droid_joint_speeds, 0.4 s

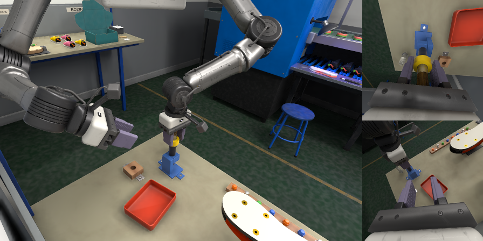R joints 10 35 -20 100 -93 71 -68, 444 -192 1093, 8 83 -56, 100 -9 0, 36. L joints 60 11 -111 92 57 -68 -72, 369 -18 975, 0 0 -100, 26 -96 0, 38. Torso joints 624. Base. Camera 858 -296 1430, -71 43 -56, 47 88 8

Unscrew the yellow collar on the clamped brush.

[0.00, 0.00, 0.00, -0.01, 0.00, 0.00, -0.01, 0.61, -0.29, 0.08, 0.39, 0.01, -0.23, -0.26, 1.83, 0.70, 0.002, 0.000, 0.000, 0.000]
